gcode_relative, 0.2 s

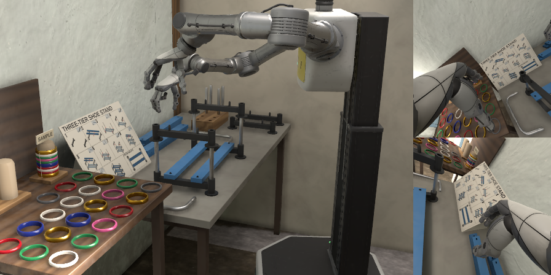R 670 -169 234, 2 1 -100, 84 54 2, 61, tips 12 13 134, 26 89 135, 7 89 136, -11 44 71. L 595 321 434, 7 -2 -100, -97 25 -7, 104, tips 9 10 133, 25 -112 135, 6 -113 135, -11 -113 131. Base. Camera 356 2009 809, 6 -95 -31, -100 -7 0

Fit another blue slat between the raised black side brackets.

T1 G91 G1 X11.2 Y-44.2 Z-13.4 A0.4 B0.1 C-6.9 S60.7
